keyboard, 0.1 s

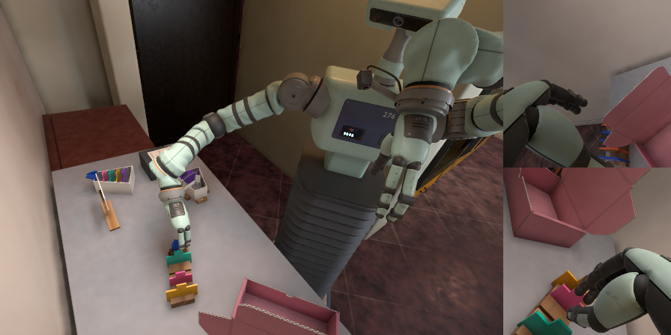R -110 568 391, 6 99 -14, 38 -16 -91, 13, tips 12 26 105, 18 52 105, 3 52 105. L 221 220 265, 0 100 0, 27 0 96, 81, tips 13 10 103, 18 -89 104, 3 -90 105. Base. Camera 693, 8 61 79, 99 -13 0

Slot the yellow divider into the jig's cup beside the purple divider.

R> d4 f1 s22 e1 x1
